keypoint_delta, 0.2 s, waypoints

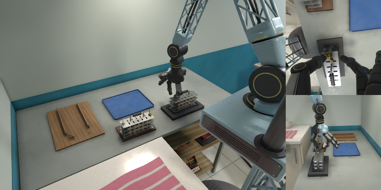R 186 641 964, 1 100 0, -34 1 94, 43, tips 0 -34 176, 30 125 157, 0 32 178, -30 124 157. Base. Camera 1590, 1 56 83, 100 -1 0

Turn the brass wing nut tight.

R478500507501500496498500504t500498500i500500500m500500500r500500500 B500500500
